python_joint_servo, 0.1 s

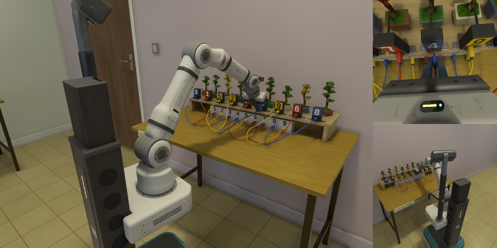R joints -2 31 89 11 26 -17, 765 38 126, 57 10 -82, 18 -98 0, 13. Torso joints 310. Base. Camera -370 -766 568, 57 74 -36, 78 -63 -4
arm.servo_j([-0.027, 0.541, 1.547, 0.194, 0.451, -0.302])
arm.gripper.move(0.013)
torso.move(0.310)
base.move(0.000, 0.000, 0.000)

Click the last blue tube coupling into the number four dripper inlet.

arm.servo_j([-0.030, 0.567, 1.501, 0.184, 0.468, -0.290])
arm.gripper.move(0.000)
